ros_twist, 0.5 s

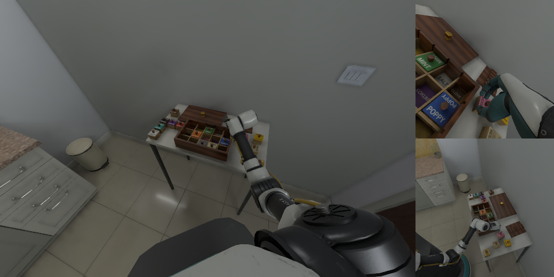R 560 -409 113, 5 -3 -100, 87 -48 6, 22, tips 15 28 125, 24 64 125, 6 65 126, -10 41 62, -22 40 57. Base. Camera 66 -32 699, 63 -23 -74, -35 -94 0

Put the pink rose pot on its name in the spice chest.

twist: {linear: {x: 0.001, y: -0.090, z: -0.058}, angular: {x: 0.01, y: 0.01, z: -0.25}}
gripper: {position: 0.021}
thumb: {thumb_x: 0.000, thumb_y: 0.000, thumb_z: 0.000}
index: {index_x: 0.000, index_y: 0.000, index_z: 0.000}
middle: {middle_x: 0.000, middle_y: 0.000, middle_z: 0.000}
ring: {ring_x: 0.000, ring_y: 0.000, ring_z: 0.007}
little: {little_x: 0.000, little_y: -0.001, little_z: 0.005}
cmd_vel: {linear: {x: 0.000, y: 0.000}, angular: {z: 0.000}}
